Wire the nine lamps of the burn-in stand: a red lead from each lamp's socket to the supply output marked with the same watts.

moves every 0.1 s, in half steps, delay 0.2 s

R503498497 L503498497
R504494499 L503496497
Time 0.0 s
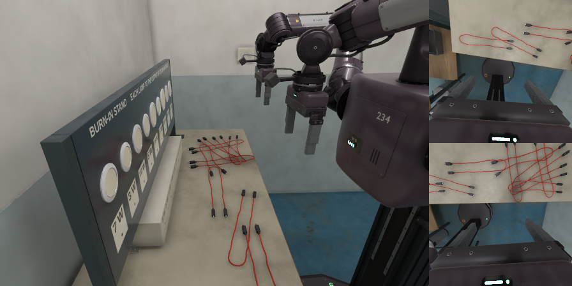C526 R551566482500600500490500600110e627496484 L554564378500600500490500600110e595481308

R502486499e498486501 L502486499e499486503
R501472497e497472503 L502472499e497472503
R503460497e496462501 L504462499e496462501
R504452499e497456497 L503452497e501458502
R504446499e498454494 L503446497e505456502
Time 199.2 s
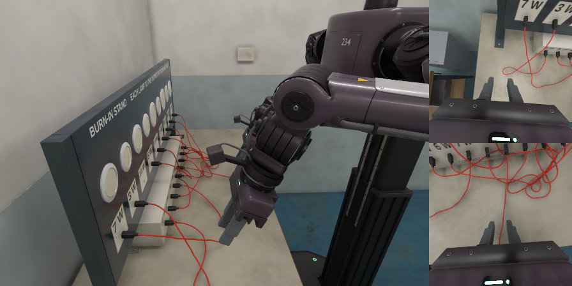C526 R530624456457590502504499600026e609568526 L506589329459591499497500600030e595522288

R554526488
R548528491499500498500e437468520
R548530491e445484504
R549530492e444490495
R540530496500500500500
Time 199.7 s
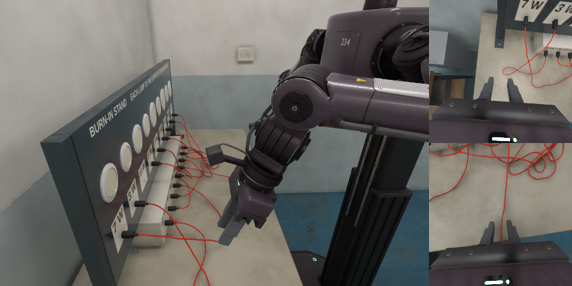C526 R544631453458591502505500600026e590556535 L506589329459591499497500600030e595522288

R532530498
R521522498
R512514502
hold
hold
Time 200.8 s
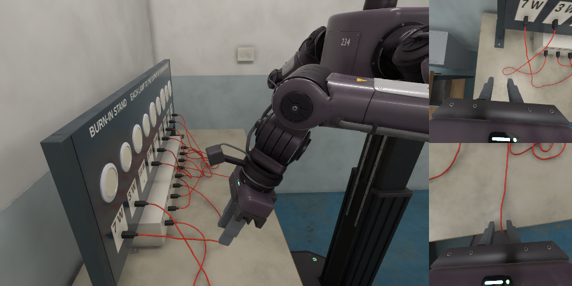C526 R551638452459591502505500600026e582556533 L506589329459591499497500600030e595522288

R506530504499500487500
R507534506499500487500
R504532505500498489500
R503526503500498494500
R503520501498500496500
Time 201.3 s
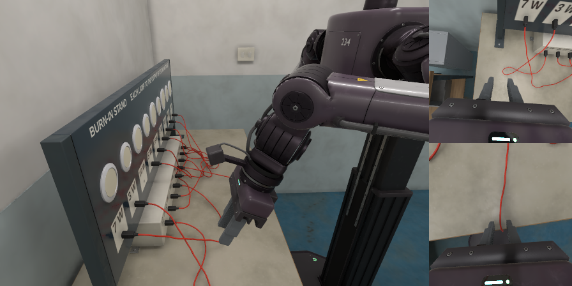C526 R551646452469595502505499600026e598563531 L506589329459591499497500600030e595522288

R502514499
R503508501
hold
R501500502
hold
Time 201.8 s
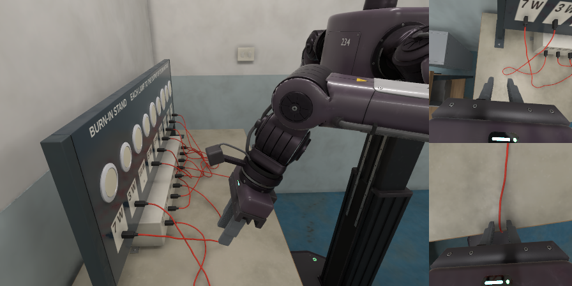C526 R551650453471596502505500600026e599564530 L506589329459591499497500600030e595522288

hold
R503500501500500500474
hold
hold
hold
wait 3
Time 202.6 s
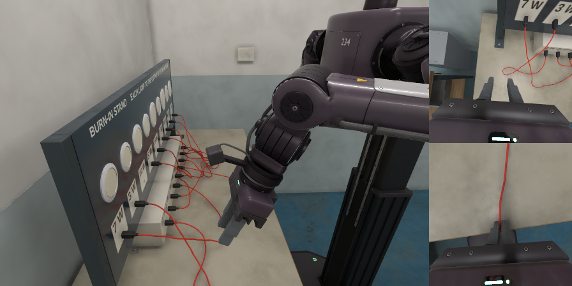C526 R552650452471596502505500600003e599564530 L506589329459591499497500600030e595522288

R500488500
R496470500
R487448499501502502500
R476430495
R466424491500504504500
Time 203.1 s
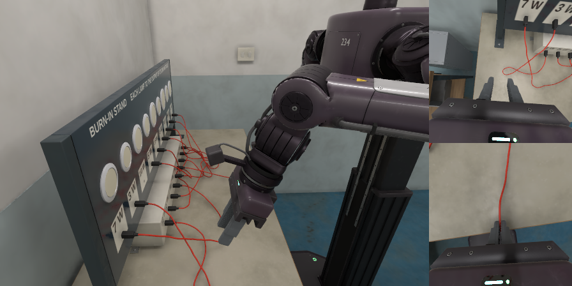C526 R550644452470595502505500600003e602564530 L506589329459591499497500600030e595522288

R460426493500506504500
R453428492502508506500
R449432493502508506500
R443432489500508506500e510552411
R443436487500510504500e491548411
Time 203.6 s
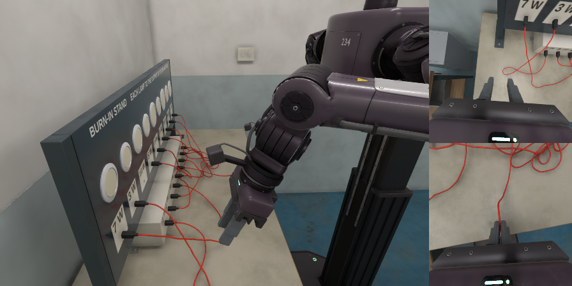C526 R538623449467594504510500599003e616576513 L506589329459591499497500600030e595522288

R440436486502510506500e464538424
R440438486502510506500e448532433
R439440484500510506500
R438444482500512504500
R438444481500512504500
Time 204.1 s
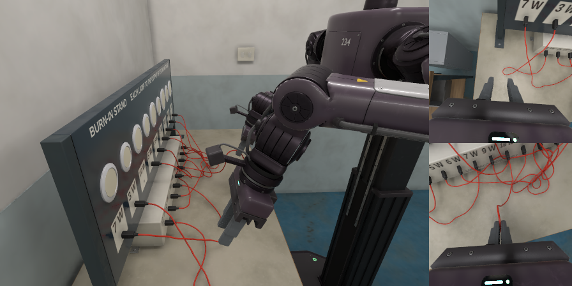C526 R521607445463593508519500598003e607586492 L506589329459591499497500600030e595522288

R437446479502512504500
R434450478502516504500
R433452476500516504500
R436458477500516504500
R442464476502518504500
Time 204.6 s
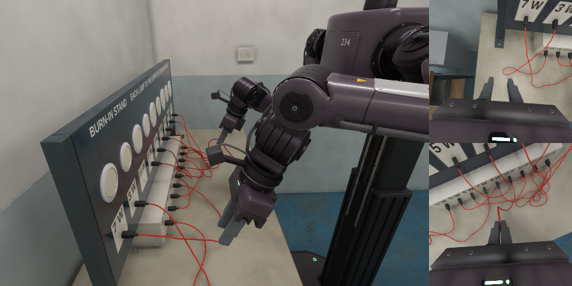C526 R501591438462591514534500594003e584587480 L505589329459591499497500600030e595522288

R451474477502518504500
R462484481499516503500
R477492486498510501500
R488496492498506501500
R497498497501504502500
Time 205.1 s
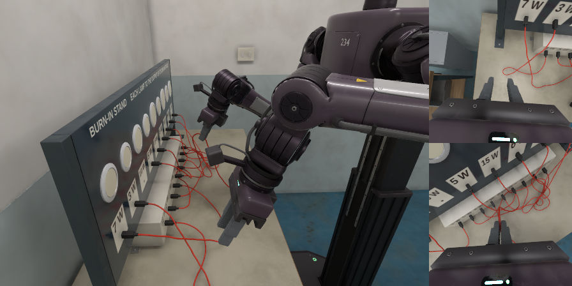C526 R490587432463591520546500589003e568581474 L505589329459591499497500600030e595522288

R501498502
R502498504500500500500
hold
hold
hold
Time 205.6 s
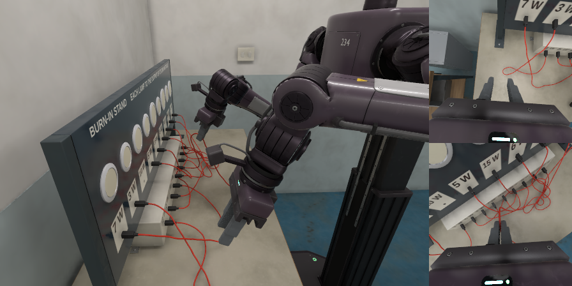C526 R489586432463591521548500588003e567580474 L506589329459591499497500600030e595522288

hold
R503500503
hold
R503498503
hold
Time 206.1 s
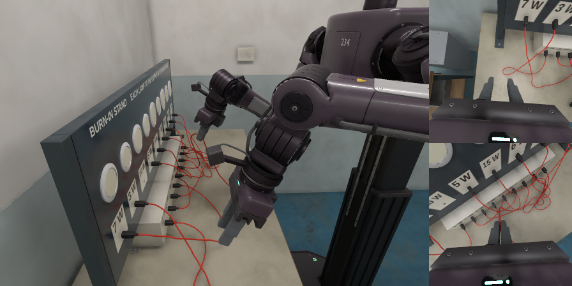C526 R489587432463591521548500588003e567581474 L506589329459591499497500600030e595522288

hold
hold
R505498522
R508496544498502501500
R512498569498504501500
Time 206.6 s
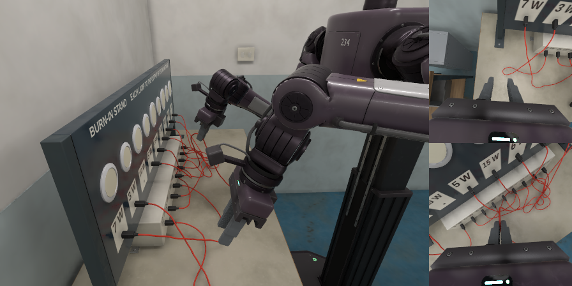C526 R489586434463591521548499588003e568581475 L506589329459591499497500600030e595522288

R516502584500506500500e535514522
R519506592500508500500
R521510591500508500500
R522516588502508499500
R526520587502510499500
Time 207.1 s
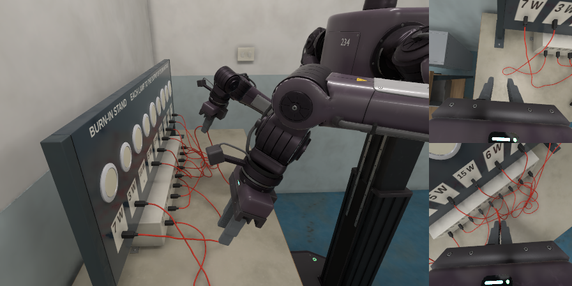C526 R494588458464591522553501585003e579585482 L506589329459591499497500600030e595522288

R526524587500510500500
R527528584500510500500
R528534582500510500500
R528538582500512500500
R527540580500512500500
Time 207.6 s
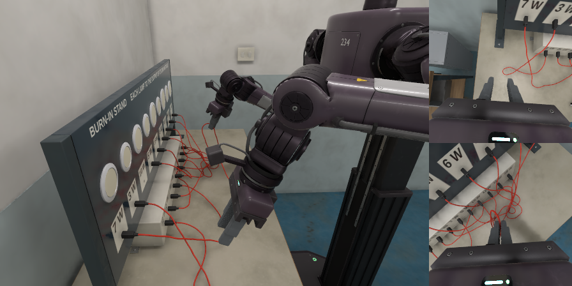C526 R500595478466591525560500580003e594587489 L506589329459591499497500600030e595522288

R527544575500512500500
R528550573502512499500
R528554571502512499500
R526558567500512500500
R526562561501512502500
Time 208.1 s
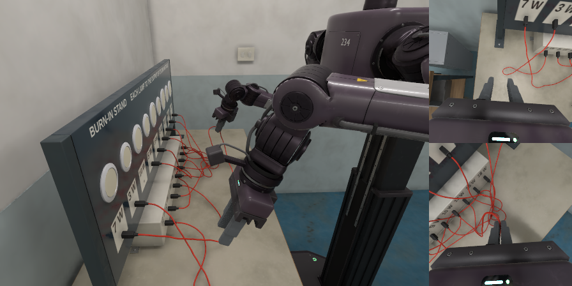C526 R507608499470591529569500572003e609586494 L506589329459591499497500600030e595522288

R525568555501512502500
R525572550500512500500
R522576543500512500500
R519578535500510500500
R515576526500508500500e505484533
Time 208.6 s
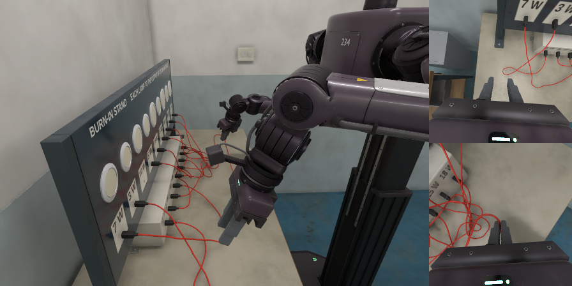C526 R513628513473591532577500564003e618582501 L506589329459591499497500600030e595522288

R512570519500506500500e497486529
R509558511498504501500e495492519
R506542504e494496511
R504526500e494500507
R502514499e494500502
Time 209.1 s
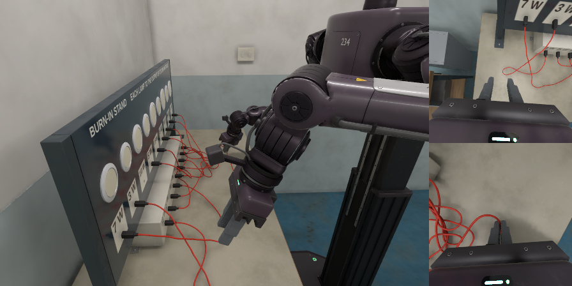C526 R516646518475591533580500560003e618579508 L506589329459591499497500600030e595522288

Re496500500
hold
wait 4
R502500499
hold
hold
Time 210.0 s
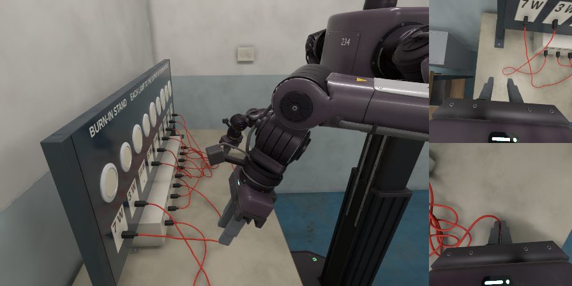C526 R516648518475591533580500560003e618578508 L506589329459591499497500600030e595522288

hold
R502498499500500500523
hold
hold
hold
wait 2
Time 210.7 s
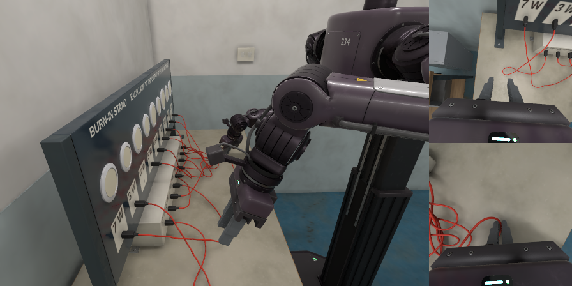C526 R516647517475591533580500560020e618578508 L506589329459591499497500600030e595522288

R503490501
R502474499500496500500
R505458487503482501500
R509446470503462501500
R512448456501446502500
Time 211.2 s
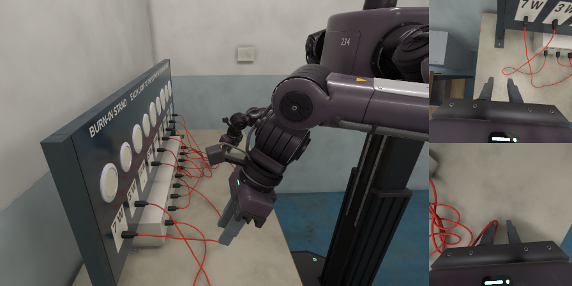C526 R516644517474591533578500562026e620578508 L505589329459591499497500600030e595522288

R514460446502436504500
R515472442502430504500
R514480440502428504500
R513486438502428504500
R513490438499428503500
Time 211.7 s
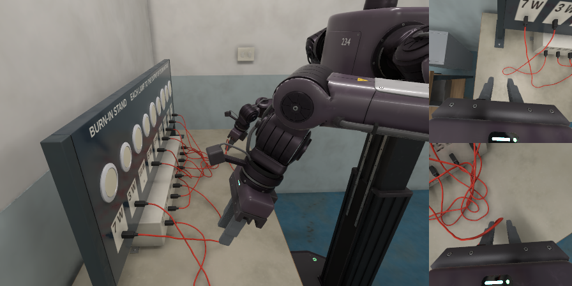C526 R520632501456589512525500597026e631574507 L506589329459591499497500600030e595522288

R514492436499428503500
R515494437499428503500
R514498436497428503500
R514500436497430503500
R513502434497430503500
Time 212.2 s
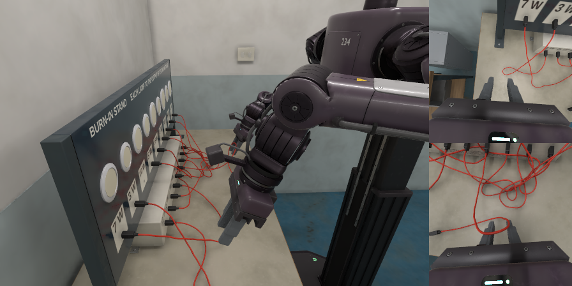C526 R523630485455588484464499593026e628570516 L506589329459591499497500600030e595522288

R513504434496428502500
R515506433496428502500
R515508433496428502500
R514512429496428502500e408504513
R513516427496428500500e393496514
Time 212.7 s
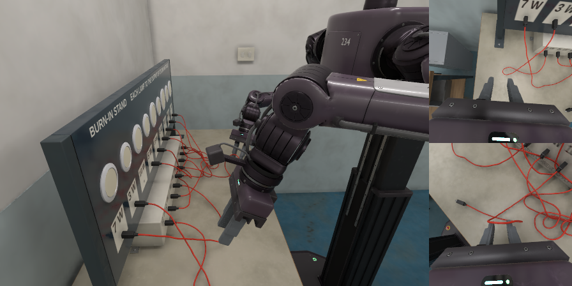C526 R526632466475586456413500549026e612570522 L506589329459591499497500600030e595522288

R514520436496436500500e395490509
R512524445496448500500e409490499
R509524459496462500500e432494492
R506520478498478501500e457498490
R504516490500490500500e477500492
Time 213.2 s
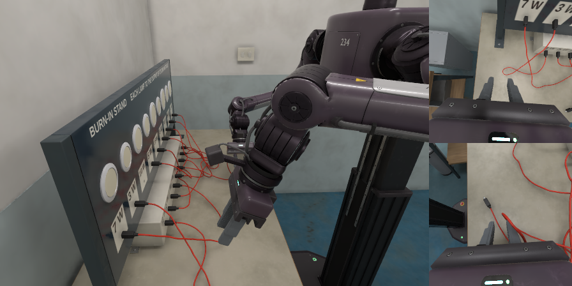C526 R529637449505584446400500492026e587568524 L505589329459591499497500600030e595522288

R503510497500496500500
R502504499
hold
hold
R501490508
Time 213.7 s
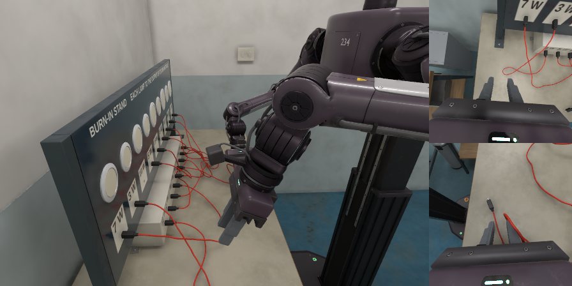C526 R530641446509584447401500484026e585569523 L506589329459591499497500600030e595522288

R500480515
R499470524e494478522
R497462529499498503500e487464531
R495456530499496503500e483458533
R498456527500496500500e482460529
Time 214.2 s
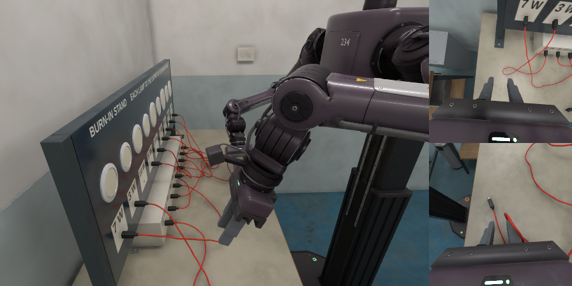C526 R529636450508584447401500484026e584564528 L506589329459591499497500600030e595522288

R499458522500494500500e481462523
R500462520500494500500e483464520
R500468515500496500500e485470515
R500476511499496498500e487480510
R500484506e489486505
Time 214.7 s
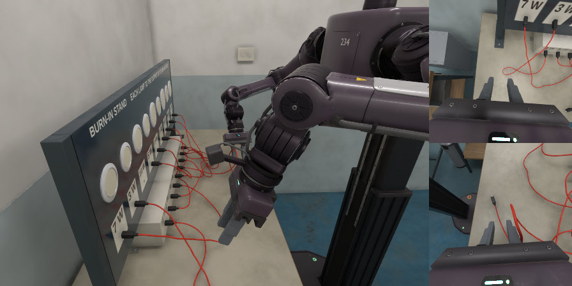C526 R528625457510584447402499480026e580553535 L506589329459591499497500600030e595522288

R502492504500498500500e493490503
Re494494500
R503498501
hold
hold
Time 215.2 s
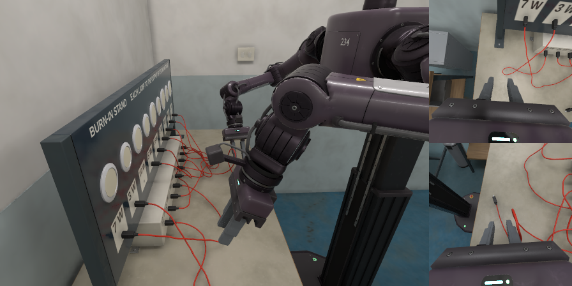C526 R528622458512584447402500478026e579550536 L506589329459591499497500600030e595522288

R516498491500506500511
R531500476504512500500
R544516449509514501500
R544534425510516502500
R534552421508512503500
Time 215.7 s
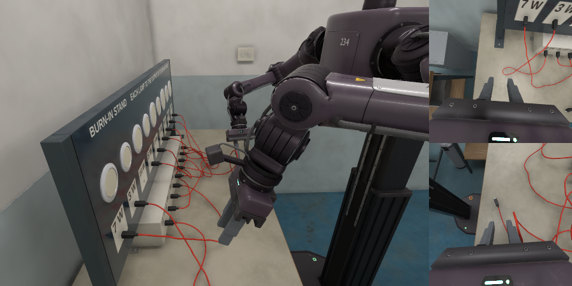C526 R534623452508586450401500485027e581551536 L506589329459591499497500600030e595522288

R520562433507508501500
R508558453
R505546472503502501500
R503530486503500501500
R502518495
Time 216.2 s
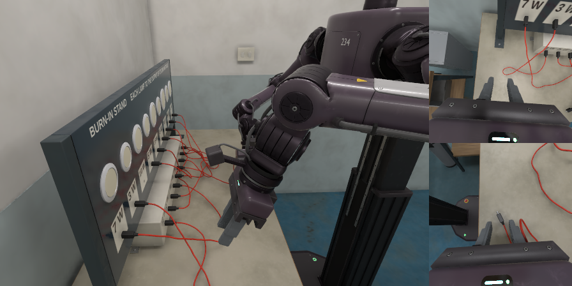C526 R539639435504589454400500492037e580564526 L505589329459591499497500600030e595522288

hold
hold
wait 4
R502500504
hold
hold
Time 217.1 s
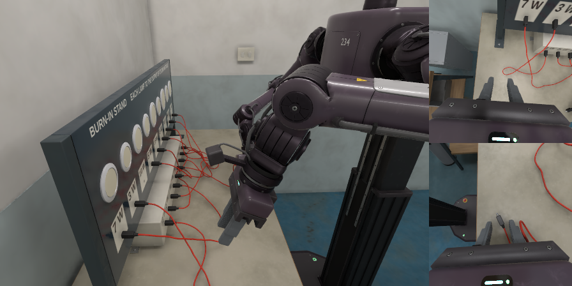C526 R538641435504589455400500492037e580565525 L506589329459591499497500600030e595522288

hold
R501506497500502500500
R501516493
R503524492500502500500
R504528494
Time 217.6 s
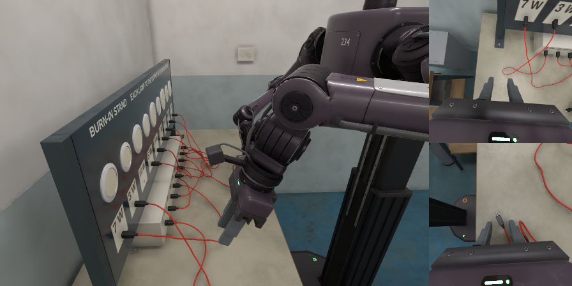C526 R538643434503589455400500492037e580566524 L506589329459591499497500600030e595522288

R503526497
R502520499500502500500
R502512499
R503506501
hold
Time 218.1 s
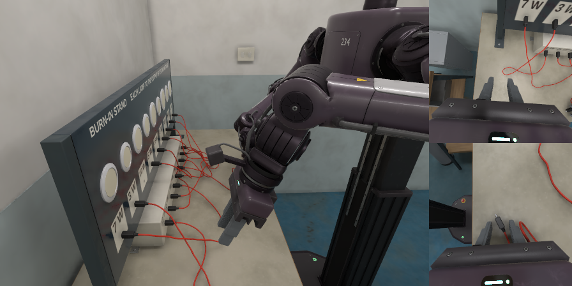C526 R539649433503589455400500494037e581568522 L506589329459591499497500600030e595522288

hold
hold
R501500502500500500463
hold
hold
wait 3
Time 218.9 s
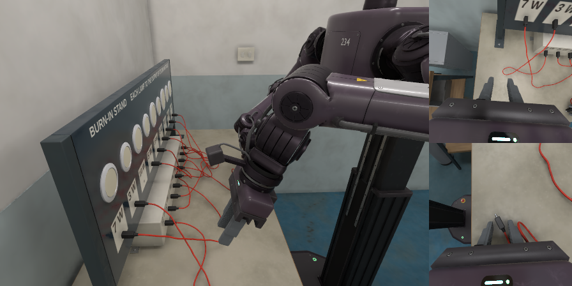C526 R539649433503589455400500494018e581568522 L506589329459591499497500600030e595522288

hold
hold
R502484499
R501458497500504500500
R498426490500514500500
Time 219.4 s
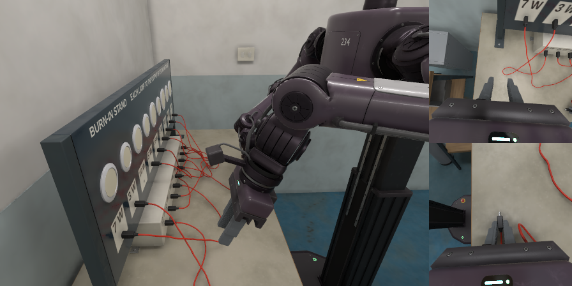C526 R539648433503589455400500494012e581568522 L506589329459591499497500600030e595522288

R494400481500526500500
R483390470500542500500
R471394456500556500500
R457406449500564500500
R446424449500568500500e432518435
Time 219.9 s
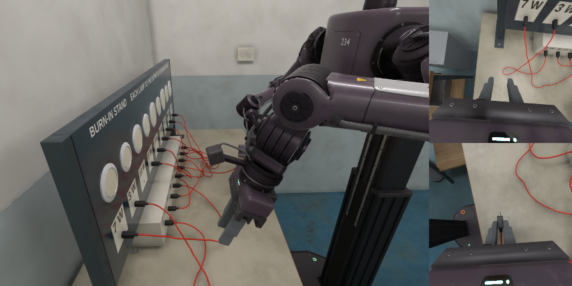C526 R535622426488589456403500525012e578567522 L506589329459591499497500600030e595522288

R435438449500570500500e403496428
R425450451499570498500e385474418
R413460452499570498500e380452411
R403470454500568500500e380422410
R393478458500564500500e390400414
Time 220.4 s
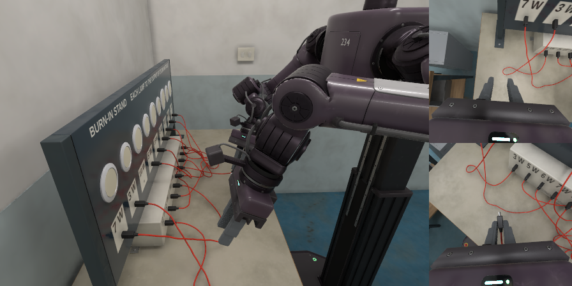C526 R512606410463589474444500583012e552564501 L505589329459591499497500600030e595522288

R386486466500558500500e413398417
R383492473498550501500e443420422
R380498479498540501500e468450424
R386506483498530501500e484470426
R396510489498522501500e495484437
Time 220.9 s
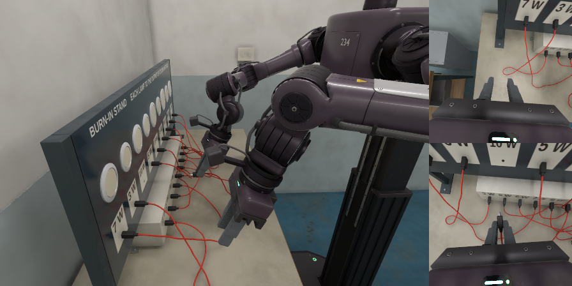C526 R479604401456589495488499599012e532541478 L506589329459591499497500600030e595522288

R413510495498514501500e500490448
R434510497498506501500
R454508500
R475506502
R490502502
